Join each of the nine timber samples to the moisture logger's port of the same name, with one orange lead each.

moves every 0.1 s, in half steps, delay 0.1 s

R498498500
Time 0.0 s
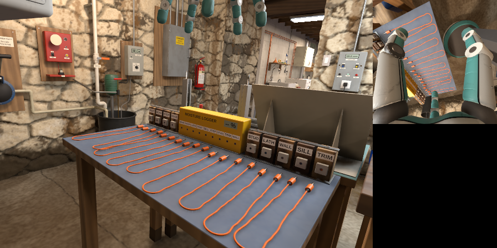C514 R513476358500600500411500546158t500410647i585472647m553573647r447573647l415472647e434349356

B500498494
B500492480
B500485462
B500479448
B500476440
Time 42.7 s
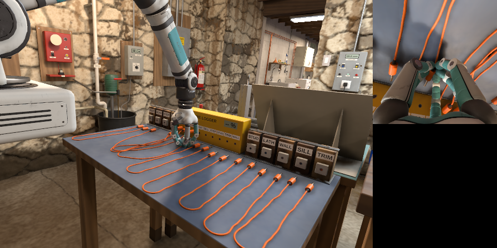C514 R504573462501600501472499596009t500487646i514496645m505507643r494515646l482492647e462437405

hold
hold
R490496489500496502500
R483490484500492502500
R474486478500488502500
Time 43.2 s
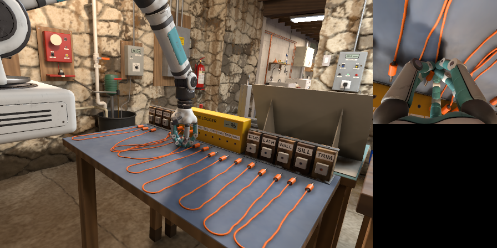C514 R503573461500600500470500595008t500487645i514497645m504506643r495516646l483493647e461436404

R467484474500484500500
R462494469500482500500
R462502469500482500500
R471510475500486500500
R481512483500490500500
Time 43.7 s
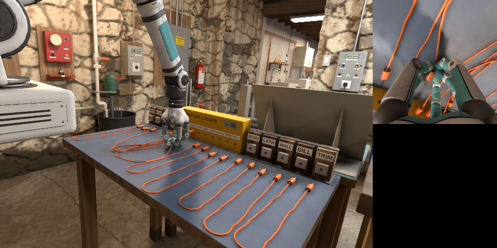C514 R494572454500600500456500590008t500487645i514497645m504506643r495516646l483493647e458430402

R490510491
R497502495
R499502496500500502500
hold
hold
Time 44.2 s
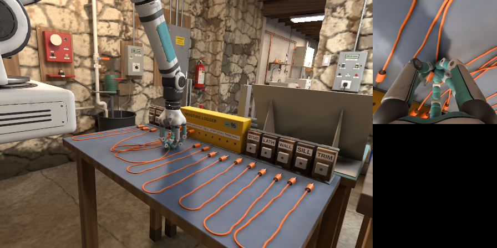C514 R492573453500600500453500588008t500488645i514497645m504506643r495516646l483493647e457429402

Rm499499499r503490495
Rt500498499i498500498m502504501r500495497l505504496
Rt500489501i507497500m508512503r494503499l496501499
R499500498t500483502i513495501m512517504r489509501l489498500
R500498498i514494502m511516504r489510501l488498501
R500492498t500491501m507510502r489508502l489498501
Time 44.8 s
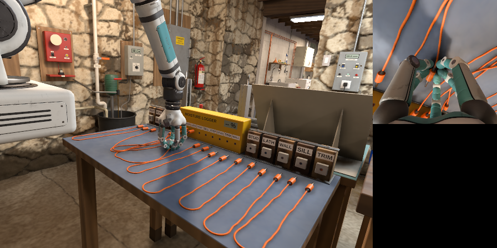C514 R492573453500600500453500588024t500478646i519495645m511515645r492519645l480492646e457429402

R500478498t500495500i504498500r494503500
R498462500t500498500r498500500l498500500
R491448514r500499500l501500500
R480444532500502500500t500501500
R464456559500510500500
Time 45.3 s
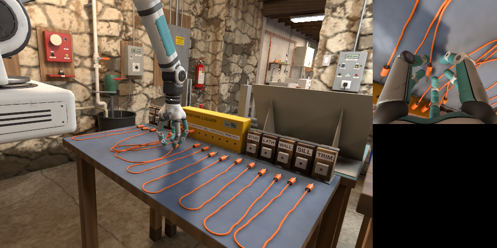C514 R491566454500600500453500588045t500469647i528491646m518524647r482525647l470491647e455426400

R450476581500518500500
R441488593500532500500
R438492598500542500500
R438492598502548500500
R440492597502552500500
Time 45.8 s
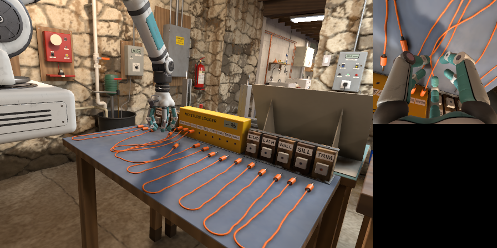C514 R478560476500600500474500597044t500470646i528491646m518524647r482525647l471491647e446429407

R440492597502552500500
R440492599502552500500
R440492599502552500500
R440492597502552500500
R441494593502550500500
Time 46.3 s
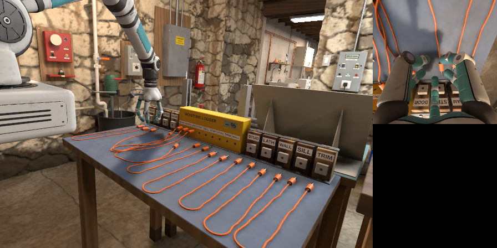C514 R462558503500600500521500598044t500470646i528491646m518524647r482525647l471491647e438442419

R445494586502546500500
R458494564502534500500
R474494541502522500500
R490494518502512500500
hold
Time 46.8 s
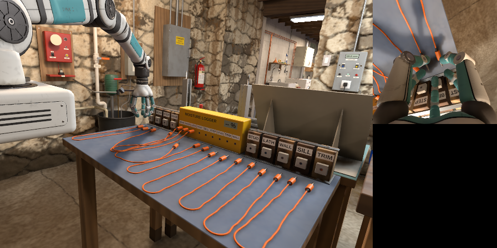C514 R450557523500600500554500584044t500470646i528491646m518524647r482525647l471491647e432460428

hold
R500498498
hold
R499500498
R492514492500502500500
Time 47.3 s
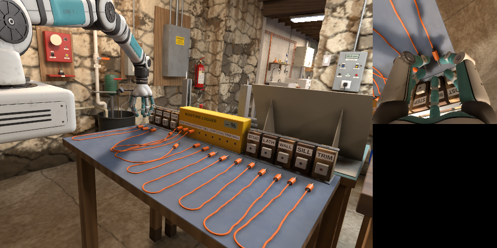C514 R449557524500600500556500583044t500470646i528491646m518524647r482525647l471491647e432461429

R483534484500504500500
R476552478500508500500
R476558478500510500500
R483550484500508502500
R492534490501506502500
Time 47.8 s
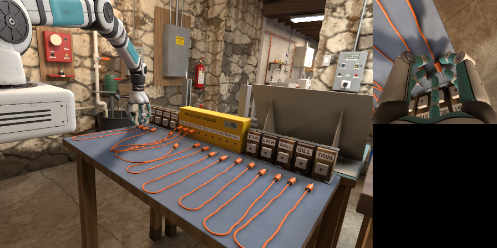C514 R445567521500600500560500580044t500470646i528491646m518524647r482525647l471491647e431461429

R499520496
R500510498t500501500i499500500m499498500r501498500l502501500
R500504498t500505500i496501500m497495500r503495500l505502500
Rt500508500i493502500m495493500r505493500l508503500
Rt500510500i490503500m493491500r507491500l510504500
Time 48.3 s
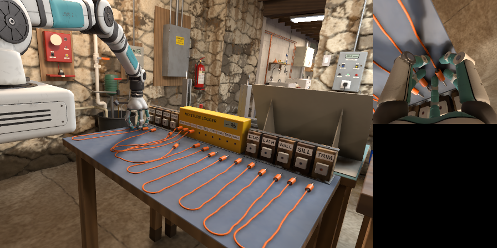C514 R444573520499600501562500578041t500472646i527491646m517523647r483523647l473491647e431464430

Rt500511500i489504500m493490500r507490500l512504500
Rt500510500i489504500m500500499r508491499l511503500
R497506493498500500500t500506500i495502500r506494499l506502500
R497506493t500505499i495502499r506495498l504501499
Rt500504498i495501497m492492497r506495496l505502497
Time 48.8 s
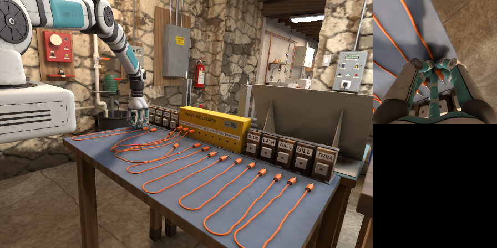C514 R444573520500600501562499578021t500485647i515495647m515517647r488513648l487496647e430464430

Rt500506496i491502495m488488495r508492494l509503495
Rt500506496i490502495m488487495r509491494l509503495
hold
Rl505502497
Rm491490494
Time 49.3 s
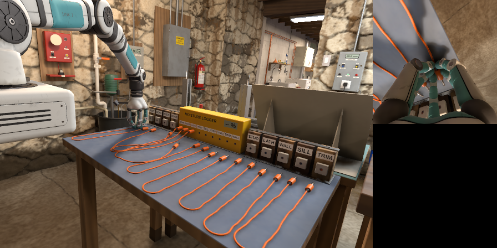C514 R444573521500600501562499578016t500487646i513496646m513515648r488510647l492497645e430464430

Rr510495495
hold
hold
hold
hold
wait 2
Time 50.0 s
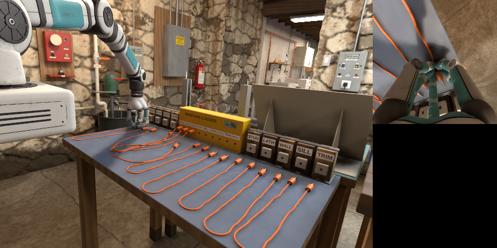C514 R444573520500600501562500578014t500487646i513497646m513512647r487508646l492497644e430464430

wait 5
R497484495
R495466495500498500500
R491448502505494497500t500504498i494501497m492495496r509496496l503501498
R488448507508490494500t500503499i495501498m492496497r508498497l501501499
R494470515508488492500i495501497
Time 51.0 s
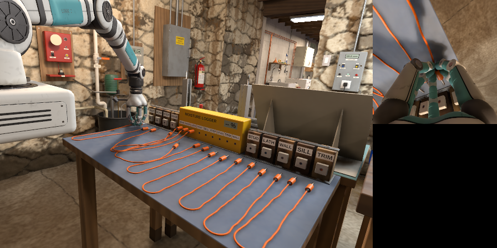C514 R443567520501600502561498579014t500487646i513497646m513512647r487508646l492497644e430459429

R503498521506488491500l502501499
R510512519506492493500t500504498m492495496r509497496
R511508513
R507502504502498499500
hold
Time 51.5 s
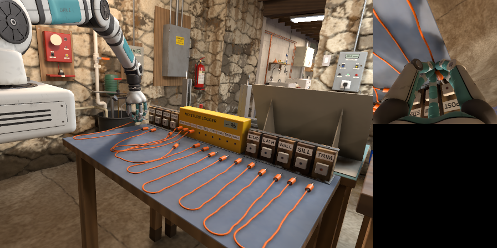C514 R444565525507600507554490584014t500488646i513497646m513512647r487509647l492497644e428459429

hold
hold
R509492504497492503500
R518488512492486506500
R520492513
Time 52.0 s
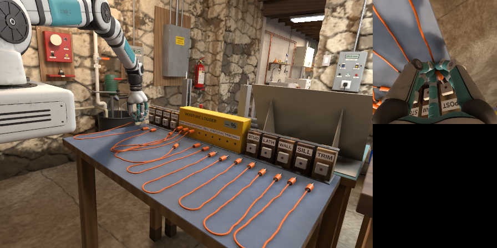C514 R445565527505600506550492586014t500488646i513497646m513512647r487509647l492497644e429461429

R512498509
R508496508
R510496509
R512496509
R511496507
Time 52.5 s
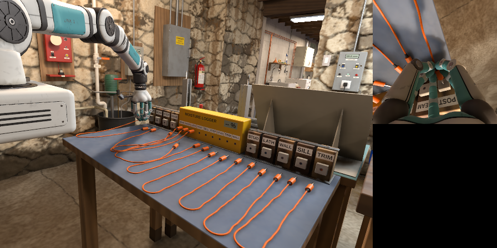C514 R449564530504600504548495587014t500488646i513497646m513512647r487509647l492497644e431470431

R511496507
R510496509i494501496m491495495r509497496l503502498
R509496506t500506497i493502496m491494495r509496496l504502498
Ri492502496m490494495r510495495l505503497
hold
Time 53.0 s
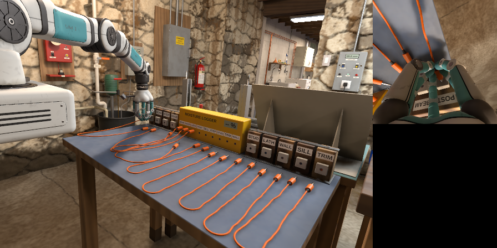C514 R450565532503600504548495587014t500487646i512496645m513511647r487508646l492496644e432477432

hold
R500496498t500505497i494502497m492495495r507496496l503502498
R499494498t500500499i500500499m496500498r503501498l497500500
R499484498t500494500i507498501m499505499r499507500l489498502
R499474496t500492500i509497501m501506500r498508500l487497502
R492476490505510497500t500492500m500507500r499509501
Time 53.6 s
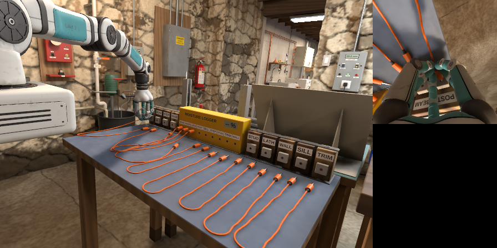C514 R450564532504600504548495587017t500485646i513496645m513512646r487510646l490496645e432476431

R486486482510522494500t500496500m501504501r500506501
R482500479512526493500
R484512482512522493500t500502500i499500500m499499500r502499500l501500500
R490522489507514496500t500505500i495501500m497496500r503496500l505502500
R497524495t500508500i492503500r505493500l509503500
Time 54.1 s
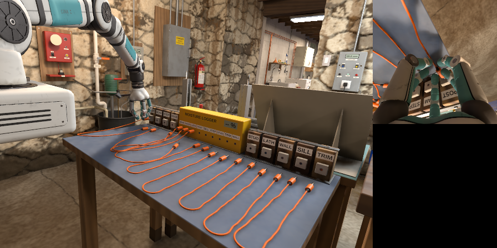C514 R447562529510599511561486578028t500478646i521493646m513518647r487518647l479493646e429460429

R501518496t500504500i495501500m497496500r503496500l505502500
Rt500505500i495502500m497496500r503496500l505502500
R500496498t500504500i496501500m497496500r503497500l503501500
R502494500t500503499i496501498m497496498r504497498l504501498
R505494503t500507496i491503495m494492494r508492494l510503495
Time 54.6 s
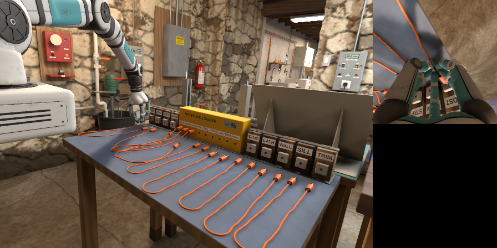C514 R447566529511599512563484576015t500485647i513496647m510513648r490512647l487496647e428461429

R507494504t500511494i487504492m491488491r511488491l514504492
R511494507t500511494i488504493m490489492r511488492l513505493
R512494511t500511494i489504493m490490492r511489492l511505493
R515494514
R517494516
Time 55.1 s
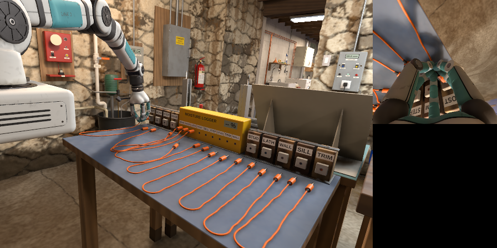C514 R448566530510599511563485576007t500486647i508495644m509506645r492505645l493495645e429464430

R520494519
R520492521r510494493
R520494521
R516492518
hold
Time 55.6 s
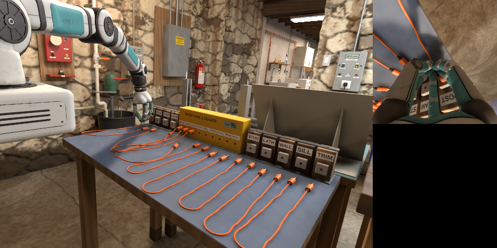C514 R451566533510599510563486576007t500485647i507493644m509504643r491503644l493492645e430471431

R515490514
hold
hold
R505494503i490507493m492495495r510496494
R497496495t500507495i497504497m497501498r506502498l503508496
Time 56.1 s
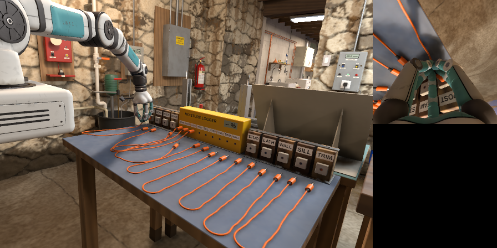C514 R451566533510599510563486576007t500484648i507492644m509503643r491501643l493491645e431473431

R496498493t500495498i511500501m504511502r497513502l489503500
R494496492t500487499i520497502m509518503r490519503l481497502
R494488490t500486500i522497503m509517503r491518503l479497502
R490482489t500488501i516498503m507516503r492517503l486498502
R487474485t500496500i507500501m502508501r497510501
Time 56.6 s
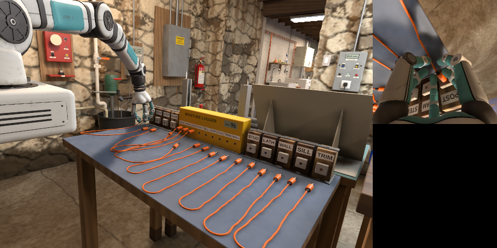C514 R450565532510599512563484576038t500471646i525490646m517520646r483519646l476491646e430466430

R488466481500498502500m500503500r500504500
R495460468495496505500t500501500m499500500r501500500
R507460454490492506500t500501500r501499500
R529474445488490509500r501499500
R546490443487488511500
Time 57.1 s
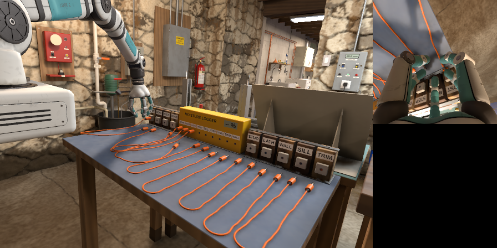C514 R449557524507599508560490579045t500470646i529491647m518524647r482525647l472491646e430454427

R546500451487490511500
R532500467492494508500
R514502483
R504500493
hold
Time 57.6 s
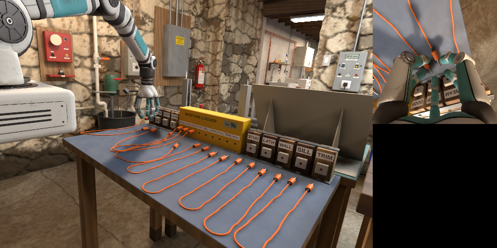C514 R457557515499600501556500583044t500470646i529491647m518524647r482525647l472491646e436451424

hold
R494514490
R486534480
R477552474498500500500
R475558474
R482550481
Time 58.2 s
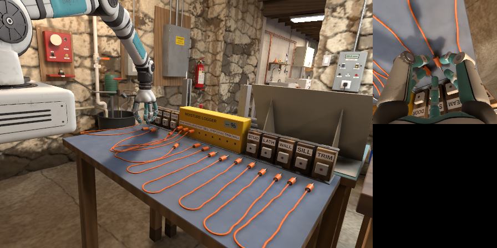C514 R455564512500600500556500583044t500470646i529491647m518524647r482525647l472491646e435451425

R492532490
R499520496
R500512498t500501500i498500500m499498500r501498500l501500500
R500504498t500505500i495501500m497496500r503495500l505501500
Rt500508500i492503500m495494500r505493500l508502500
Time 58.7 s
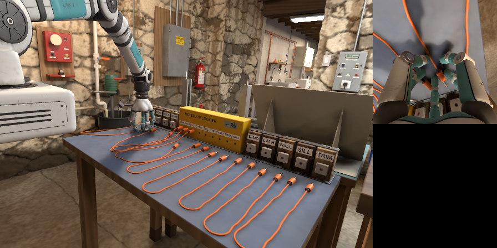C514 R452573510500600500556500583043t500470646i528491647m517524646r482524647l472491646e435455426

Rt500510500i490504500m494492500r507492500l510503500
Rt500511500i489504500m493490500r507491500l511504500
Rt500509500i491503500m499499500
Rt500504498i494502497m494494496r506494496l506502497
Rt500507496i490503494m490489493r510490493l510503494
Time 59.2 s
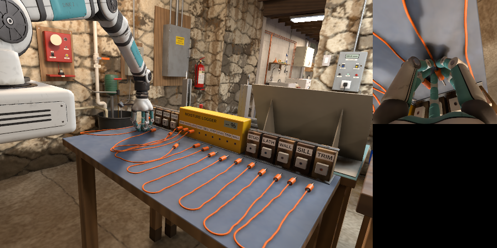C514 R452572511500600500556500583023t500483647i516495647m514517648r486515648l484495647e435454426

Rt500507496i490503495m489488494r510490494l509503495
hold
R499502496i493502497l503501499
Rr510494495
hold
hold
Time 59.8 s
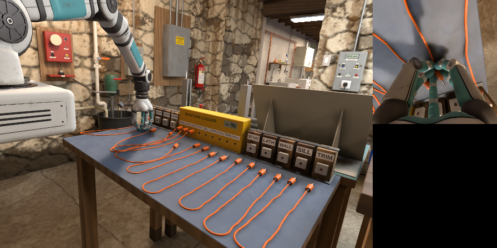C514 R452573511500600500556500583017t500485646i512496645m512513647r487510647l492497643e435455426

R499484494
R502466490
R517448479500506500500t500504498i495502497m492493495r509496496l501501499
R536444461500512500500i496501498m493494496r508497497l500501501
R562458438500520500500
R579478418500528500500l500501500
